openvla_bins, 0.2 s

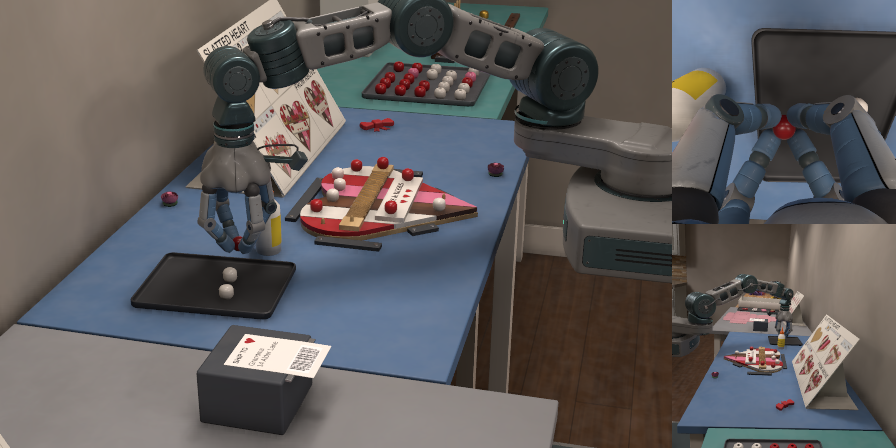R -149 22 1701, 1 91 41, -82 24 -52, 16, tips 0 -17 157, 17 0 158, 0 18 157, -18 0 157. Base. Camera 783, -1 -91 -41

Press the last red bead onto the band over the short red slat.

160 114 113 127 148 135 3 128 128 128 127 128 127 128 127 127 129 128 127 128 128 128
